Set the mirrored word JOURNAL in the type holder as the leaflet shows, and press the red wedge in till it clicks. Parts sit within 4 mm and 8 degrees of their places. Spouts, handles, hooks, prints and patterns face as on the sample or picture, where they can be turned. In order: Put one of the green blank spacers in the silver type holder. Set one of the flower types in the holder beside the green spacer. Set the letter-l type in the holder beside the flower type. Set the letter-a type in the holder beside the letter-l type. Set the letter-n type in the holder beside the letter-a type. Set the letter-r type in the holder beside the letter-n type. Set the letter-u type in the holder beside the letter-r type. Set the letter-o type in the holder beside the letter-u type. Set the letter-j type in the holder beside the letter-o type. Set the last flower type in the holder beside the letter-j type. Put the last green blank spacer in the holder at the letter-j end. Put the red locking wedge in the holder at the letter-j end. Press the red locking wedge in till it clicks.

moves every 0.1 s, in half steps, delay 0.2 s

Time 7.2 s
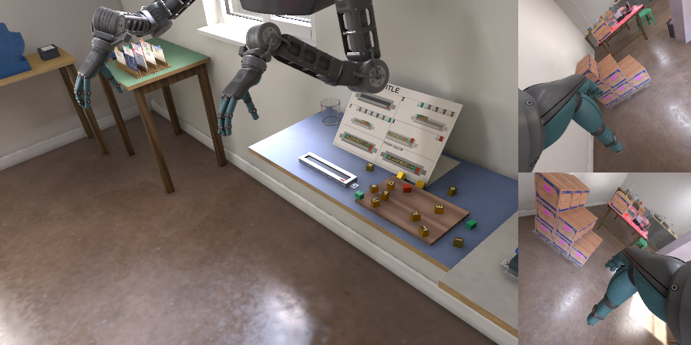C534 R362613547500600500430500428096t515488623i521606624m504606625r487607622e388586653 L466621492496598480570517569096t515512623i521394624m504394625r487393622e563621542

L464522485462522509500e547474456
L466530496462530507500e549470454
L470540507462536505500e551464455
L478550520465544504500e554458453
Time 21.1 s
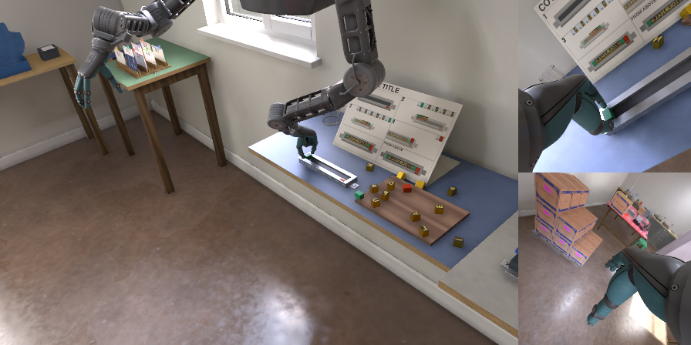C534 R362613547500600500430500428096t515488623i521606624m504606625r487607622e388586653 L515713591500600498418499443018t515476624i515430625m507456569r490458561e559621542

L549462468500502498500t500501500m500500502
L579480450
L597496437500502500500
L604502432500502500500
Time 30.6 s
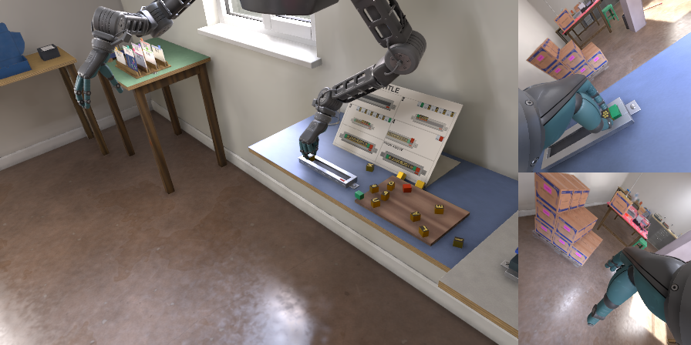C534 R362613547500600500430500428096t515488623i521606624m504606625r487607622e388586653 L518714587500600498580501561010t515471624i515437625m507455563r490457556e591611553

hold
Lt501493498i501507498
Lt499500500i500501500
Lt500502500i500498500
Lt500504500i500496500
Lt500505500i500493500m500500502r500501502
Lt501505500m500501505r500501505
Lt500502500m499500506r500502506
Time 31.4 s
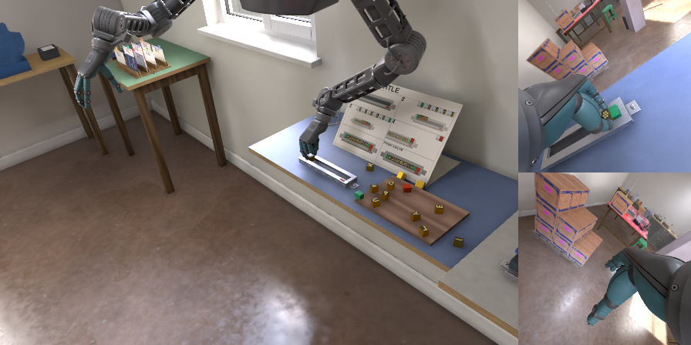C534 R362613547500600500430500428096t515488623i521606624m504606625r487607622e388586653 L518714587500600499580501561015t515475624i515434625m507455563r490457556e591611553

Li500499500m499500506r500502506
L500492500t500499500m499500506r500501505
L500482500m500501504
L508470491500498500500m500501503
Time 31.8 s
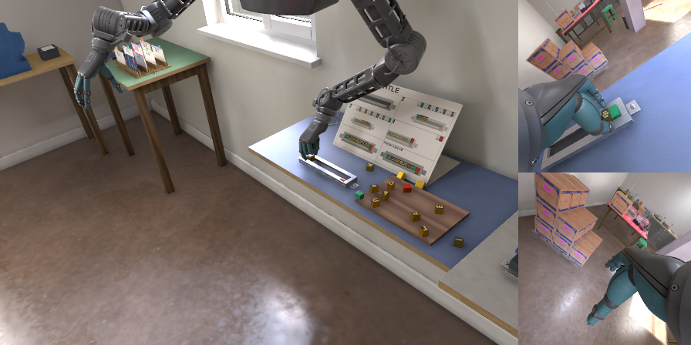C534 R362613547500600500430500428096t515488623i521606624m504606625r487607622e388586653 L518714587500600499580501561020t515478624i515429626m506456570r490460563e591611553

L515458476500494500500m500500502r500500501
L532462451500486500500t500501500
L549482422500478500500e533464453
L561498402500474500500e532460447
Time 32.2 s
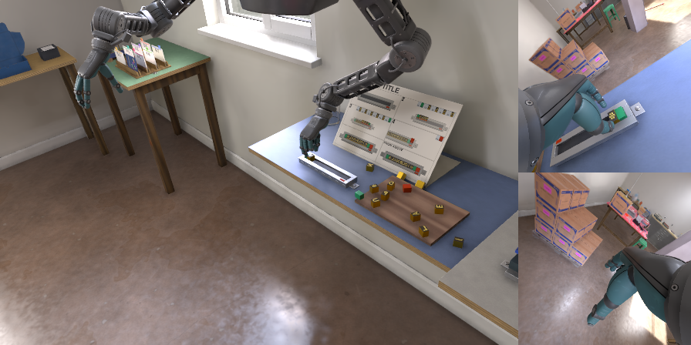C534 R362613547500600500430500428096t515488623i521606624m504606625r487607622e388586653 L520706584500600499578501563019t515477624i515429626m506457574r490460566e596606549

L565502394500472500500e530458449
L566502396500470500500e529458453
L566502396500470500500e525458454
L565502394500472500500e521456455
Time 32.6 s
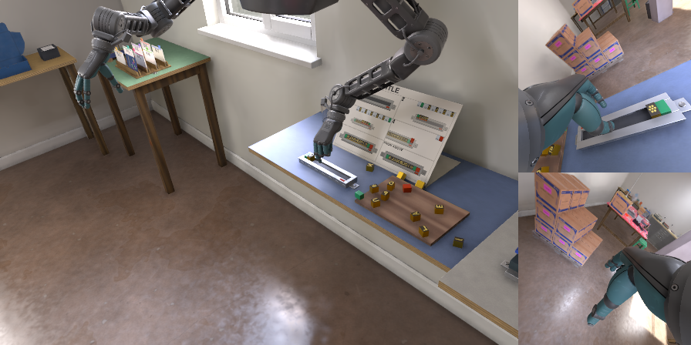C534 R362613547500600500430500428096t515488623i521606624m504606625r487607622e388586653 L533705564500600499564500577020t515478624i515429626m506457574r490460566e603597538

L566502396498472500500e518456457
L566502396498470500500
L566502396500470500500
L566502396500472500500
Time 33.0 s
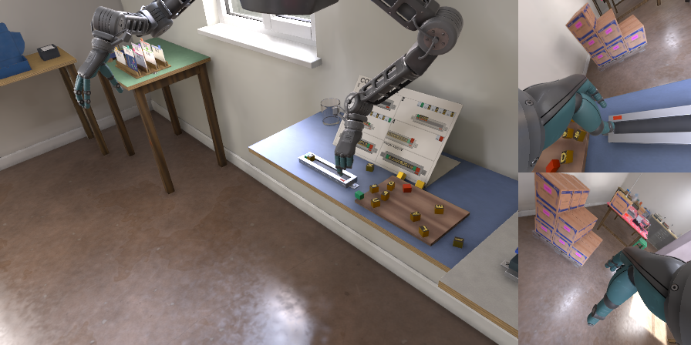C534 R362613547500600500430500428096t515488623i521606624m504606625r487607622e388586653 L546705541500600499546501589020t515478624i515429626m506457574r490460566e607588528

L564502396500472500500
L566502396500472498500
L566502396498470498500
L566502396498470500500
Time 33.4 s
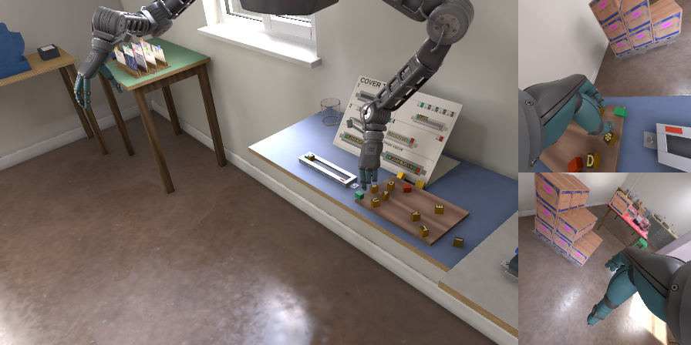C534 R362613547500600500430500428096t515488623i521606624m504606625r487607622e388586653 L560706519499600499526501597020t515478624i515429626m506457574r490460566e608580521

L566502398500472500500e494472468
L567500395500472500500
L565500394500472500500
L561502406500474498500
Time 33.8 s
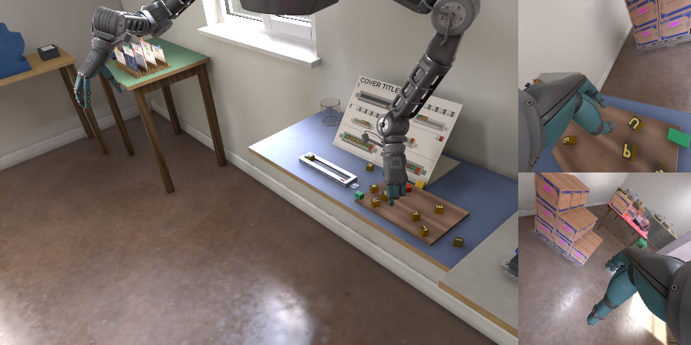C534 R362613547500600500430500428096t515488623i521606624m504606625r487607622e388586653 L574706496500600499505501600020t515478624i515429626m506457574r490460566e608574515

L552502416498478498500
L538506440498482500500
L520512467500490500500
L508514487500496500500
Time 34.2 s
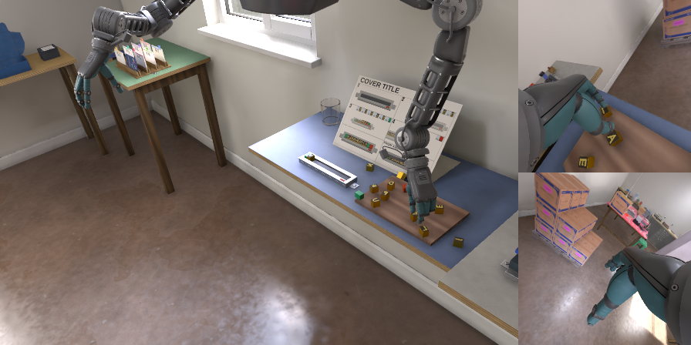C534 R362613547500600500430500428096t515488623i521606624m504606625r487607622e388586653 L585706478500600499489501599020t515478624i515429626m506457574r490460566e607572513

hold
hold
hold
L500500500
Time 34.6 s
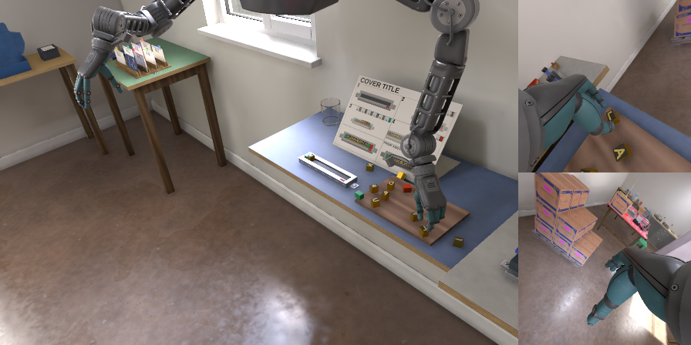C534 R362613547500600500430500428096t515488623i521606624m504606625r487607622e388586653 L588708474499600499484501599020t515478624i515429626m506457574r490460566e606574513

hold
L500500500
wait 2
L500510500
L498520500500498500500t500495500i500506500
L498524500
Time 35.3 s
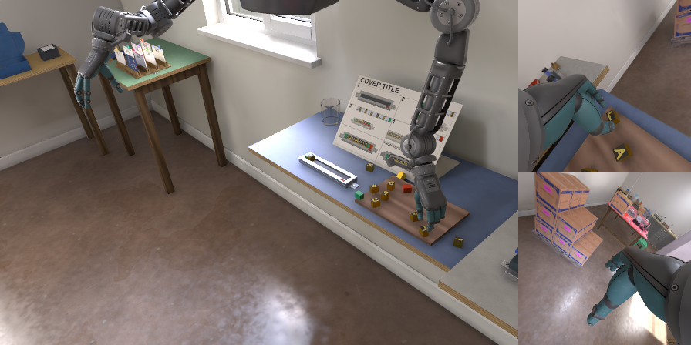C534 R362613547500600500430500428096t515488623i521606624m504606625r487607622e388586653 L588708474500600498484501599020t515478624i515429626m506457574r490460566e606574513

L498520498i500506499
L500512498500500498500t500496500i500507499
Lt500497500i500506500
Lt500501500i500499500
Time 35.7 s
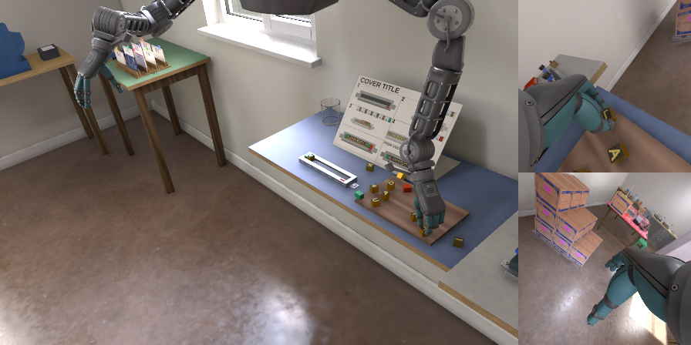C534 R362613547500600500430500428096t515488623i521606624m504606625r487607622e388586653 L587712473500600499483501599013t515473624i515435625m506457574r490460566e605579515

Lt501495499i501504499m500500499r500500499
L500502502t501489497i501509497m500500497r500500497
Lt501486496i502513496
Lm500500497r500500497
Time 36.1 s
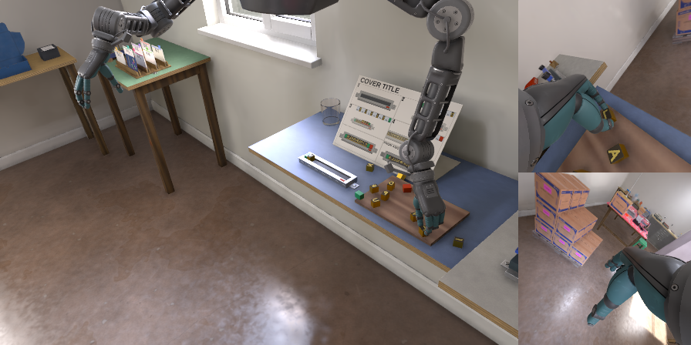C534 R362613547500600500430500428096t515488623i521606624m504606625r487607622e388586653 L587713473500600499483501599011t515472624i516437625m506456573r490460565e605579516

Lt501486497i502514496m500500497r500500497
Lm500500497
Lm500500497r500500497
L500498500t501486496i502513496m500500497r500499497
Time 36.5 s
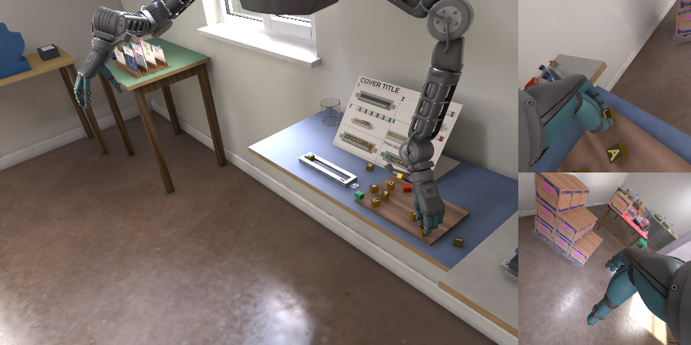C534 R362613547500600500430500428096t515488623i521606624m504606625r487607622e388586653 L587713473500600499483501599010t515471624i515437625m506456570r490460561e605580516

L502488500
L500474500m500500497r500499497
L495454507500502500500
L486444522500506500500m500500497r500499498
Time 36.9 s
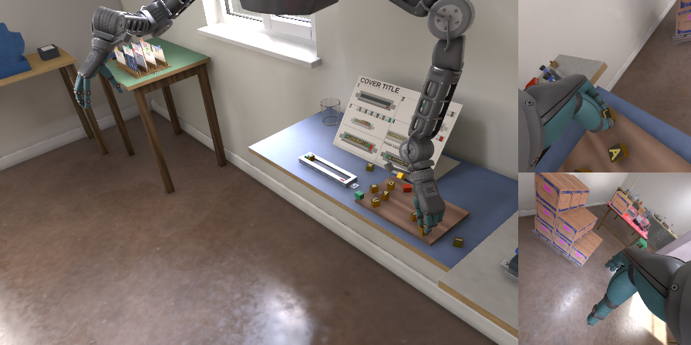C534 R362613547500600500430500428096t515488623i521606624m504606625r487607622e388586653 L587710474500600499483501599010t515471624i515437625m506456566r490459558e606577514

L467460555502516500500
L447484586506526501500
L436498604506530501500m500499499r500499500
L434500604506530501500e502514511
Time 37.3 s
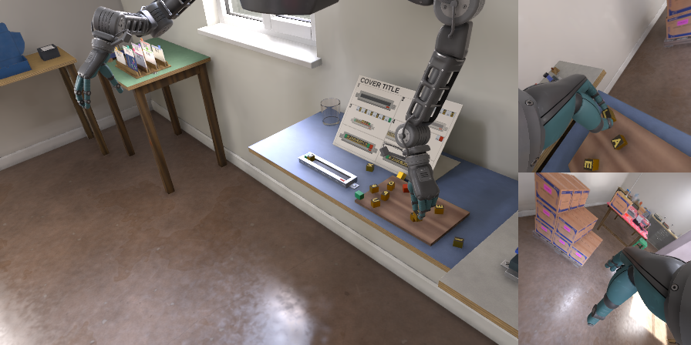C534 R362613547500600500430500428096t515488623i521606624m504606625r487607622e388586653 L583702482500600500491500600010t515471624i515437625m506456563r490458556e607569511

L434500604506530501500e500520512
L432498603506530501500
L434498604504532501500
L433500605504532499500
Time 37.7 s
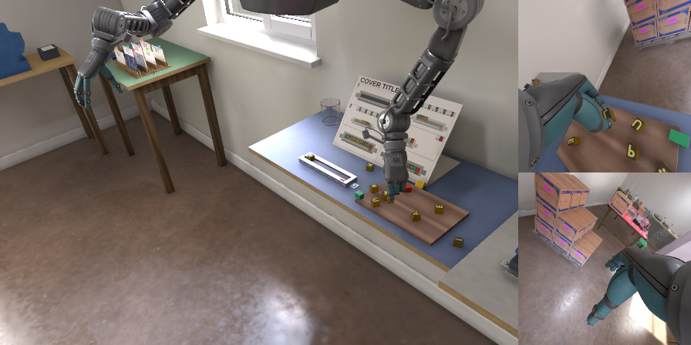C534 R362613547500600500430500428096t515488623i521606624m504606625r487607622e388586653 L567702507501600504516496599010t515471624i515437625m506455563r490457556e608573515

L433500605506530499500
L434500604506530499500
L434500604504532499500
L431498605504532499500e488546530
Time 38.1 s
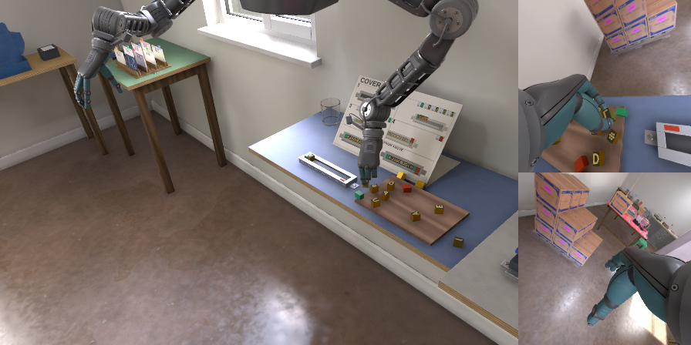C534 R362613547500600500430500428096t515488623i521606624m504606625r487607622e388586653 L553702530504600507538492592010t515471624i515437625m506455563r490457556e608580521

L432498603504530499500e482548531
L432498601504530499500
L433500605505530497500
L433500605505530497500
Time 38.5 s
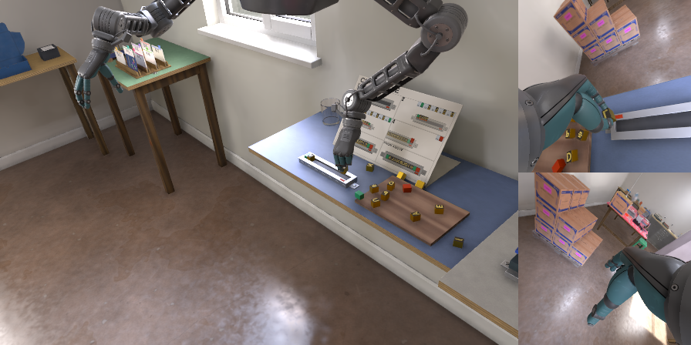C534 R362613547500600500430500428096t515488623i521606624m504606625r487607622e388586653 L539702552507599508558489581010t515471624i515437625m506455563r490457556e605591529

L436498602505530497500
L439500596505530497500e464550538
L449514578504524499500
L463526556502516498500
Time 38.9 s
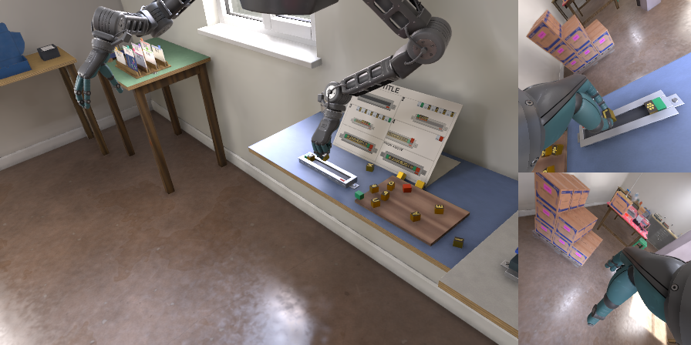C534 R362613547500600500430500428096t515488623i521606624m504606625r487607622e388586653 L527702572512599509572485568010t515471624i515437625m506455563r490457556e601599537

L482530531500510498500
L493528513
L500516500
hold
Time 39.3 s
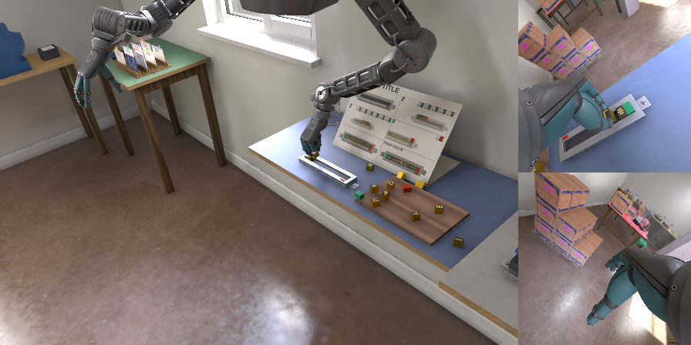C534 R362613547500600500430500428096t515488623i521606624m504606625r487607622e388586653 L521708582514599509579483559010t515471624i515437625m506455563r490457556e594607544

L500500500
hold
L500500500
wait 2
L498506502
L495514503502502500500
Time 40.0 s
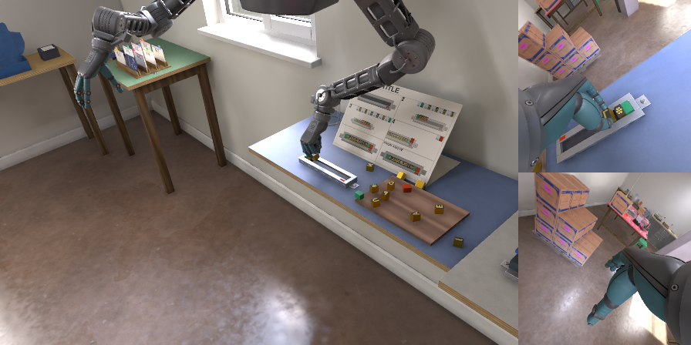C534 R362613547500600500430500428096t515488623i521606624m504606625r487607622e388586653 L521709582514599509579483559010t515471624i515437625m506455563r490457556e594608544

L496514501
L498508498
L496504497498500502500
L494504497497500506500
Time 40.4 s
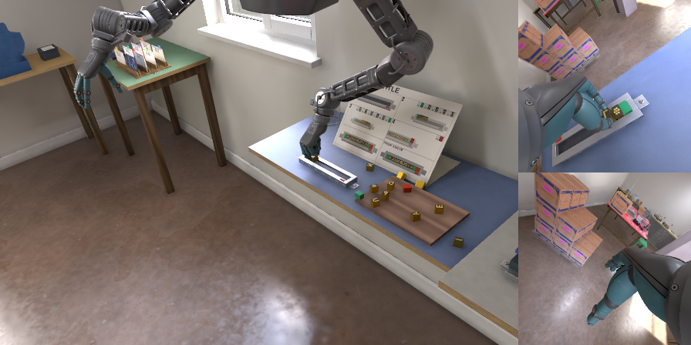C534 R362613547500600500430500428096t515488623i521606624m504606625r487607622e388586653 L520712582514599510580483558010t515471624i515437625m506455563r490457556e592609545

L500506502492500513500
L503508505486500518500
L502508509486500518500
L503504507489500514500
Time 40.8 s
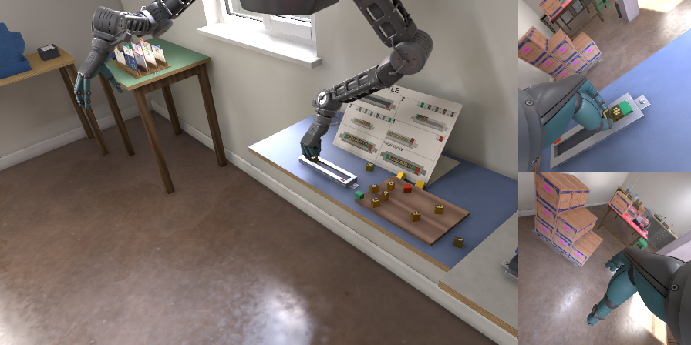C534 R362613547500600500430500428096t515488623i521606624m504606625r487607622e388586653 L520713582506600504581493559011t515472624i515438625m506455563r490457556e593609547

L501502504
hold
L500500500
hold
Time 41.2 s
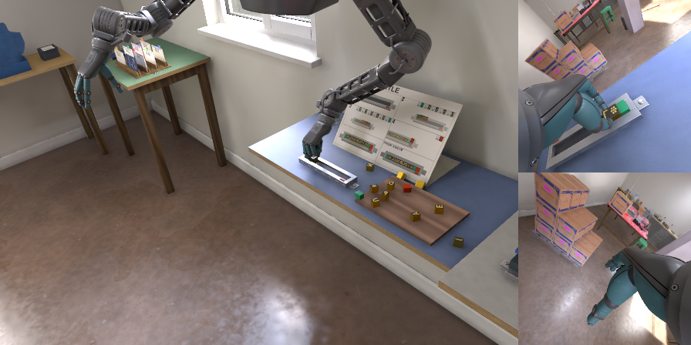C534 R362613547500600500430500428096t515488623i521606624m504606625r487607622e388586653 L520714583500600499581501559010t515472624i515438625m506455563r490457556e593609549

hold
Lt501489497i501510497
Lt500496499i500503499
Lt500501500i500499500
Lt500503500i500497500
Lt500505500i500495500
L500500500t500506500i500493500m500501505r500502504
Lt500503500i500495500m500501506r500503506
Lm500500506r500503507
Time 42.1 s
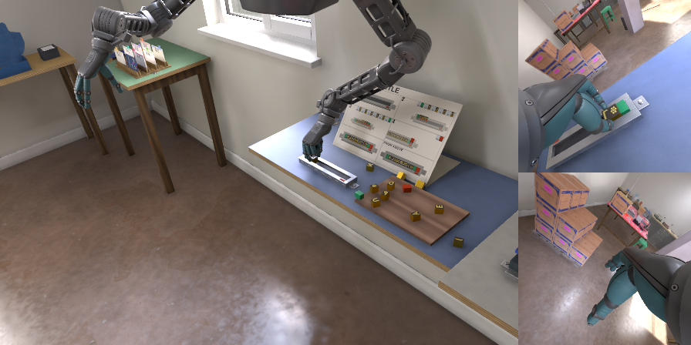C534 R362613547500600500430500428096t515488623i521606624m504606625r487607622e388586653 L520714583500600499581500559018t515477624i515432625m506455564r490457557e593609549

L500498500t501499500m500500506r500501506
L500488500m500500505
L503474496500498500500m500501504
L514462482500486500500m500500502r500500501e519482485
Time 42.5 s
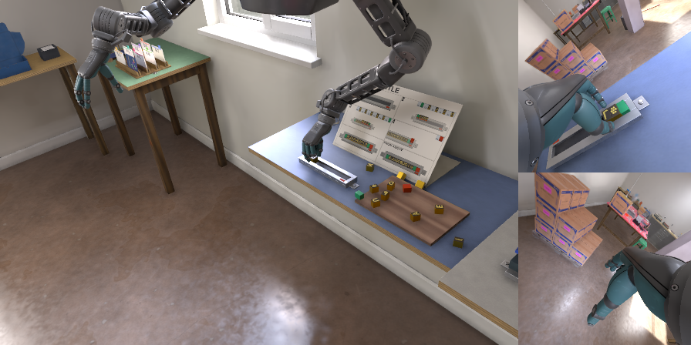C534 R362613547500600500430500428096t515488623i521606624m504606625r487607622e388586653 L520713583500600499581500559020t515478624i515429625m506456571r490460564e593609549

L527460464500470500500
L544474439500448500500m500500501
L560492420500430500500
L568502407500422500500
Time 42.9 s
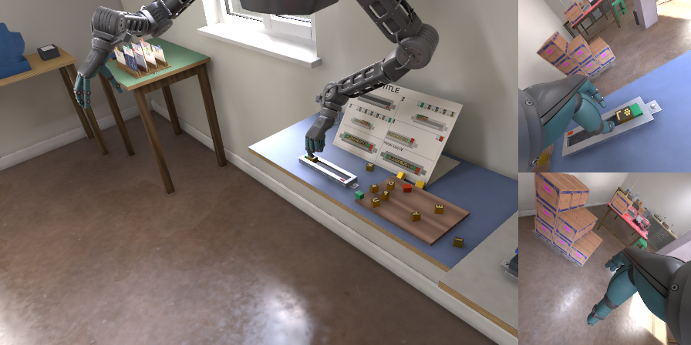C534 R362613547500600500430500428096t515488623i521606624m504606625r487607622e388586653 L526705576500600500566500575019t515477624i515429625m506457574r490460566e599604547

L569502405500420500500e523478496
L569502405500420498500e520480492
L566502407500420498500e518482493
L568502407500420498500e516482493
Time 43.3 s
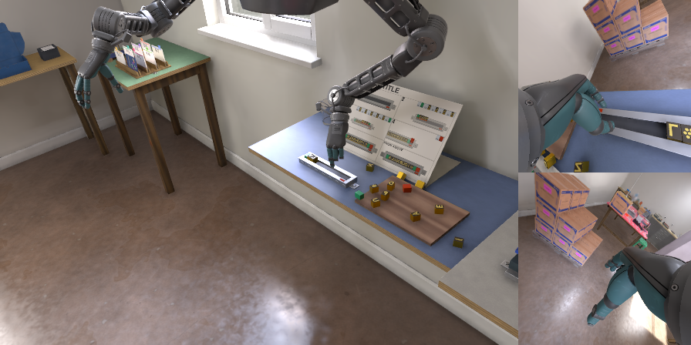C534 R362613547500600500430500428096t515488623i521606624m504606625r487607622e388586653 L540705556499600500514500599019t515477624i515429625m506457574r490460566e604599546

L568502407498420498500e514482490
L569502405498422498500
L569502405500422500500
L570502407500420500500
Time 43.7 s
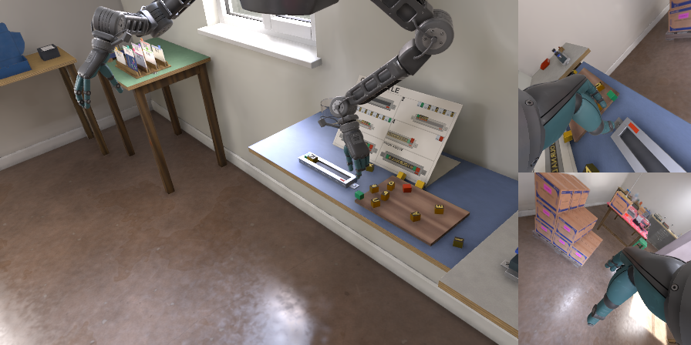C534 R362613547500600500430500428096t515488623i521606624m504606625r487607622e388586653 L554706536499600500457500590019t515477624i515429625m506457574r490460566e607595544

L570502407500420498500e503490484
L568502407500422498500e499494484
L567502405500422498500e497500485
L566502407500420498500e491514506
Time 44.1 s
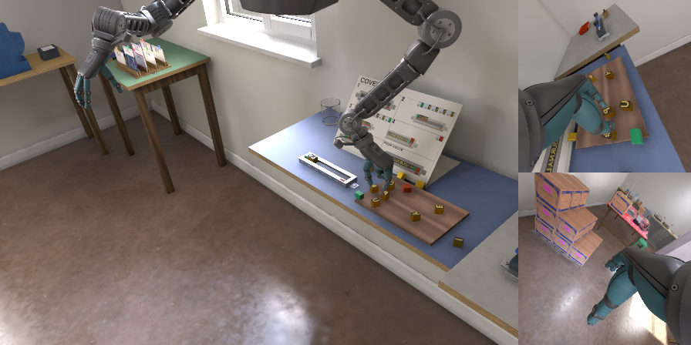C534 R362613547500600500430500428096t515488623i521606624m504606625r487607622e388586653 L567706518499600500418499557019t515477624i515429625m506457574r490460566e609592542

L566502409500422498500e483524513
L560502422500432498500
L549502434498444498500
L530508457498464500500
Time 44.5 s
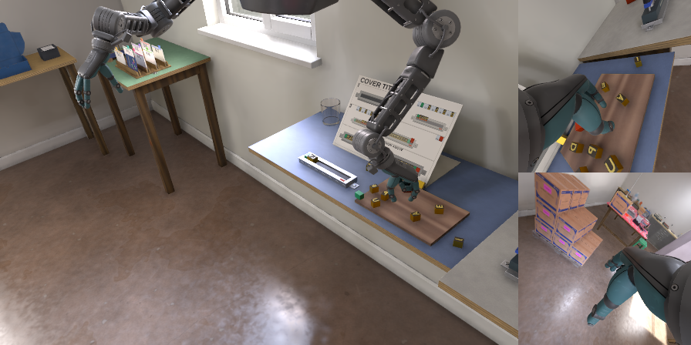C534 R362613547500600500430500428096t515488623i521606624m504606625r487607622e388586653 L583706497499600500400499497019t515477624i515429625m506457574r490460566e606596542

L516516479500482500500
L505514493500492500500
hold
hold
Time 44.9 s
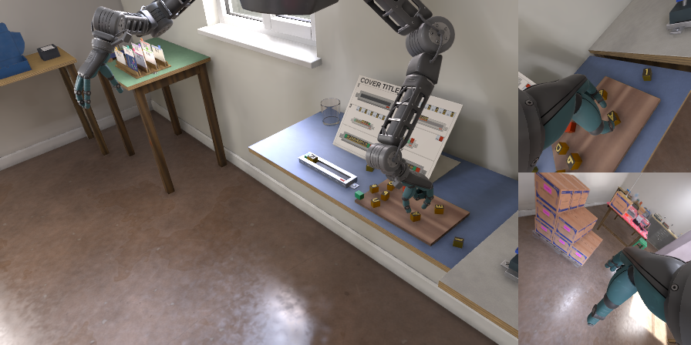C534 R362613547500600500430500428096t515488623i521606624m504606625r487607622e388586653 L587708491499600499402499479019t515477624i515429625m506457574r490460566e602599540

hold
hold
L498508498498502498500
L498518498t500496500i500505500
L496522499
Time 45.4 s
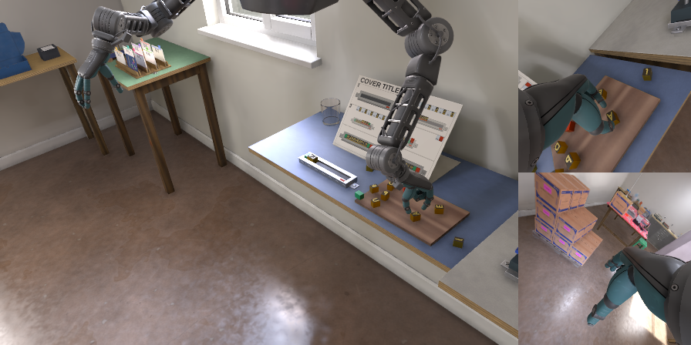C534 R362613547500600500430500428096t515488623i521606624m504606625r487607622e388586653 L587709490500600499402499479019t515477624i515429625m506457574r490460566e601600540

L500522500t500496500i500505500
L500514500t500496500i500505500
Li500505500
Lt500496500i500503500
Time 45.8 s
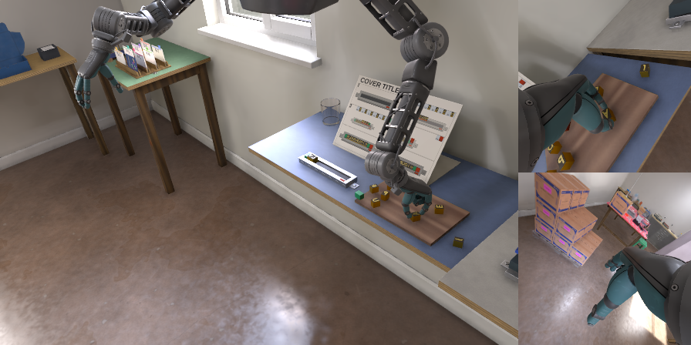C534 R362613547500600500430500428096t515488623i521606624m504606625r487607622e388586653 L587713490500600498402500479012t516473624i515434625m506457574r490460566e598602540

Lt500497499i500504499
Lt500491497i501508497m500500498r500499498
Lt501487496i502514495m500500497r500500497
Lt501486496m500500497
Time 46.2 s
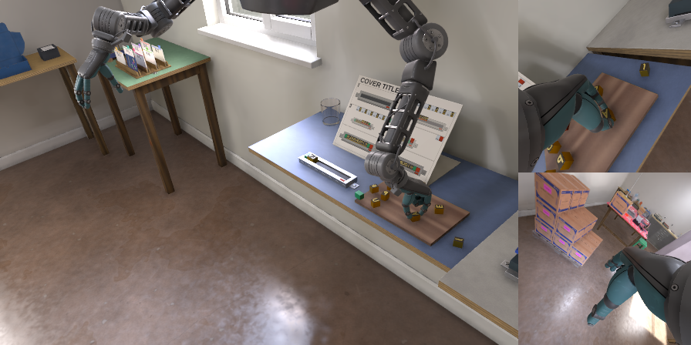C534 R362613547500600500430500428096t515488623i521606624m504606625r487607622e388586653 L587713490500600498402500479010t515472624i515436625m507457574r490460565e598602540

Lm500500497r500500497
Lm500500497r500500497
Lm500500497
L500498500m500500497r500500497
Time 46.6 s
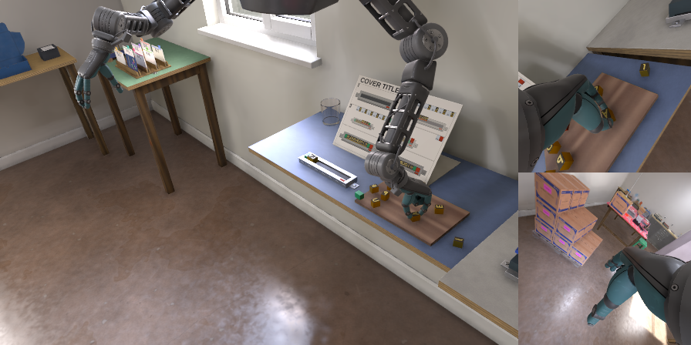C534 R362613547500600500430500428096t515488623i521606624m504606625r487607622e388586653 L587713490500600498402500479010t515471624i515437625m507457570r490460561e598602540

L500488500
L500474500500502500500m500500497r500499497
L497454507500508500500
L488442520500516500500m500500497e544456502
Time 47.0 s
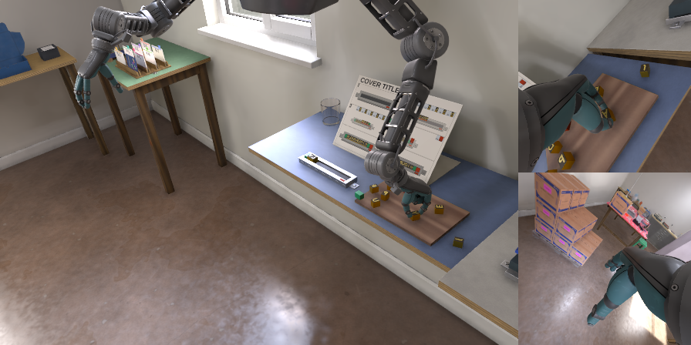C534 R362613547500600500430500428096t515488623i521606624m504606625r487607622e388586653 L586710490500600498402500480010t515471624i515437625m507456567r490459558e600601540

L470456543500538502500r500499499
L451482568501560504500
L441498587503572505500m500499499r500499499
L439500588503576507500e520476504
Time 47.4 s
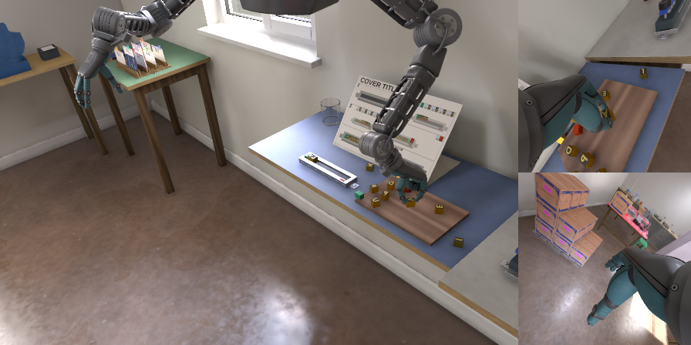C534 R362613547500600500430500428096t515488623i521606624m504606625r487607622e388586653 L580702499499600498400499507010t515471624i515437625m507456564r490458557e609593542

L439500586503576507500e514482499
L439500584503576505500e508490500
L437500586505576505500e502496502
L437500584505574505500e500500502
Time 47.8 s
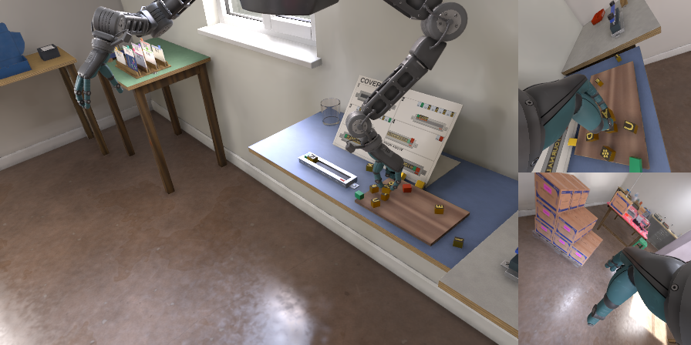C534 R362613547500600500430500428096t515488623i521606624m504606625r487607622e388586653 L568702518496600502419495559010t515471624i515437625m507456563r490458556e612589543

L439500584506574503500e497506504
L439500584506576503500e493510503
L437500584506576503500e491510502
L437500584506574503500e489514502
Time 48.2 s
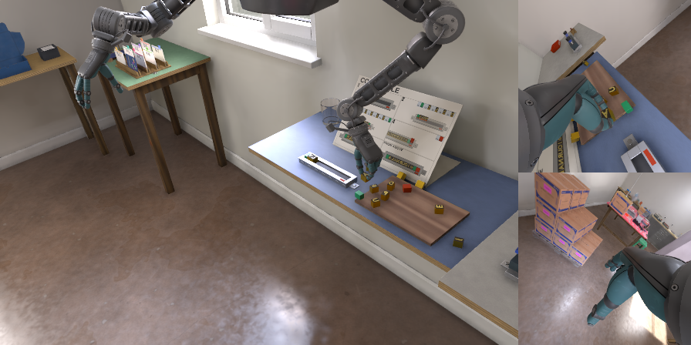C534 R362613547500600500430500428096t515488623i521606624m504606625r487607622e388586653 L555702536497600508463491592010t515471624i515437625m507456563r490458556e611590543

L437500586506574501500e487518502
L437500584506576501500e484520499
L435500584506576501500e482522499
L437500586504576501500e478524500
